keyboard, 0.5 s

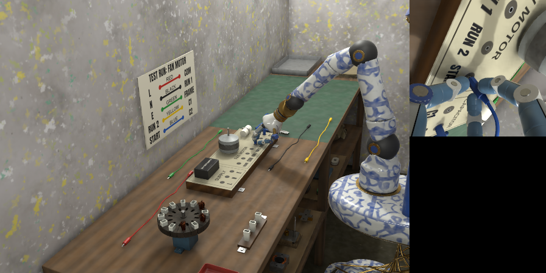R 178 802 1734, -58 76 30, -68 -65 34, 12, tips 0 -20 147, 11 3 144, -10 1 143. Base. Camera 866, -2 41 91, 100 6 0

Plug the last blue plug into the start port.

> d1 r4 k1 l3 z24 thumb 0 -3 0 index 32 18 13 middle -33 17 14
